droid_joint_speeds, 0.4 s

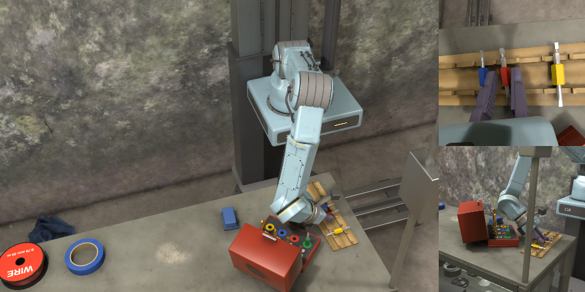R joints 13 62 -11 104 37 75 -12, 493 -40 21, -13 73 -68, 98 18 0, 20. Torso joints 493. Camera 1367 -521 1250, -71 14 -69, 25 96 -7

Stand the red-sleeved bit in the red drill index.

[0.00, 0.00, 0.00, 0.01, 0.01, -0.01, -0.01, 1.00, 0.000]
